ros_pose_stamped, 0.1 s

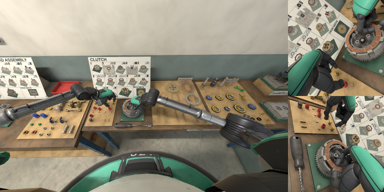R 392 22 65, -4 -4 -100, 74 67 -6, 6, tips 18 32 107, 18 60 108, 6 45 63, -10 43 56, -22 42 51. L 446 192 79, -1 0 -100, -80 60 1, 20, tips 15 -22 125, 15 -71 126, 6 -44 75, -10 -40 66, -21 -39 60. Base. Head -3 51. Camera 79 -4 595, 62 -3 -78, -5 -100 0
right_pose: {position: {x: 0.3916, y: 0.0218, z: 0.0649}, orientation: {x: -0.403, y: -0.915, z: 0.025, w: 0.013}}
right_gripper: {position: 0.0060}
right_thumb: {thumb_x: 0.0176, thumb_y: 0.0317, thumb_z: 0.1067}
right_index: {index_x: 0.0185, index_y: 0.0603, index_z: 0.1084}
right_middle: {middle_x: 0.0064, middle_y: 0.0450, middle_z: 0.0626}
right_ring: {ring_x: -0.0104, ring_y: 0.0434, ring_z: 0.0555}
right_little: {little_x: -0.0220, little_y: 0.0415, little_z: 0.0510}
left_pose: {position: {x: 0.4458, y: 0.1915, z: 0.0787}, orientation: {x: 0.447, y: -0.894, z: -0.004, w: 0.006}}
left_gripper: {position: 0.0202}
left_thumb: {thumb_x: 0.0150, thumb_y: -0.0225, thumb_z: 0.1246}
left_index: {index_x: 0.0154, index_y: -0.0714, index_z: 0.1258}
left_middle: {middle_x: 0.0061, middle_y: -0.0439, middle_z: 0.0746}
left_ring: {ring_x: -0.0099, ring_y: -0.0404, ring_z: 0.0665}
left_little: {little_x: -0.0208, little_y: -0.0392, little_z: 0.0598}
base: {forward: 0.0000, left: 0.0000, turn_left: 0.000}
head: {pan: -0.051, tilt: 0.888}

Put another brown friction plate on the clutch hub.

right_pose: {position: {x: 0.3909, y: 0.0217, z: 0.0622}, orientation: {x: -0.403, y: -0.915, z: 0.025, w: 0.012}}
right_gripper: {position: 0.0000}
right_thumb: {thumb_x: 0.0173, thumb_y: 0.0347, thumb_z: 0.1045}
right_index: {index_x: 0.0195, index_y: 0.0540, index_z: 0.1050}
right_middle: {middle_x: 0.0065, middle_y: 0.0443, middle_z: 0.0631}
right_ring: {ring_x: -0.0106, ring_y: 0.0437, ring_z: 0.0553}
right_little: {little_x: -0.0213, little_y: 0.0407, little_z: 0.0516}
left_gripper: {position: 0.0203}
left_thumb: {thumb_x: 0.0149, thumb_y: -0.0224, thumb_z: 0.1246}
left_index: {index_x: 0.0153, index_y: -0.0713, index_z: 0.1258}
left_middle: {middle_x: 0.0060, middle_y: -0.0440, middle_z: 0.0748}
left_ring: {ring_x: -0.0099, ring_y: -0.0406, ring_z: 0.0664}
left_little: {little_x: -0.0212, little_y: -0.0391, little_z: 0.0590}
base: {forward: 0.0001, left: 0.0000, turn_left: 0.000}
head: {pan: -0.053, tilt: 0.886}
